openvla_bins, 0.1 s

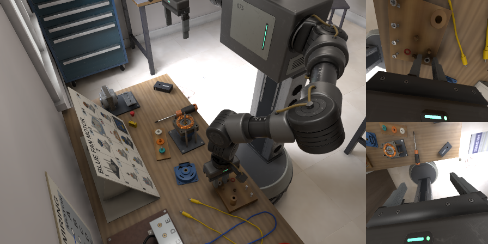R -22 -346 1026, 5 68 74, -53 -61 59, 110. L 129 209 969, 5 68 73, -90 35 -26, 26. Base. Camera 895, -5 -68 -74

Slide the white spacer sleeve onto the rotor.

128 128 128 128 128 128 255 128 128 128 128 128 128 54 128 128 128
